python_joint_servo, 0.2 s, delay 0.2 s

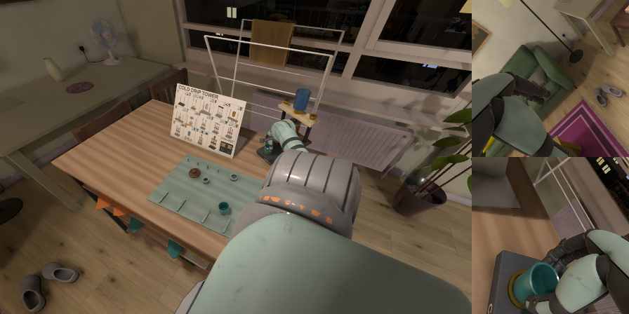R joints -12 38 46 68 46 -61 27, 197 -757 65, 3 0 -100, 50 -87 1, 35, tips 13 15 104, 20 62 105, 5 62 105. L joints 81 86 -47 106 118 -103 73, 461 318 527, 0 0 -100, -100 0 0, 81, tips 13 10 103, 18 -89 104, 3 -90 105. Torso joints 424. Base. Head -63 46. Camera 30 -73 698, 31 -62 -72, -89 -46 0
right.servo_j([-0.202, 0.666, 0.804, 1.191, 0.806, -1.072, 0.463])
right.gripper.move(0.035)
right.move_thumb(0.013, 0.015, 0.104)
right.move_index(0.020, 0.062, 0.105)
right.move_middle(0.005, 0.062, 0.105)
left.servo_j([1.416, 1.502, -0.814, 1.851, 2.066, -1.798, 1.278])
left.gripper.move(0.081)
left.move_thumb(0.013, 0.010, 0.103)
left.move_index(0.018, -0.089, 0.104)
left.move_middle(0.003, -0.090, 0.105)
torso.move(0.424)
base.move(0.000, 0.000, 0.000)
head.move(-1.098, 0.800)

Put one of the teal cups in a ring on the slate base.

right.servo_j([-0.206, 0.669, 0.808, 1.206, 0.811, -1.088, 0.472])
right.gripper.move(0.041)
right.move_thumb(0.013, 0.012, 0.105)
right.move_index(0.020, 0.064, 0.105)
right.move_middle(0.005, 0.066, 0.106)
head.move(-1.096, 0.799)
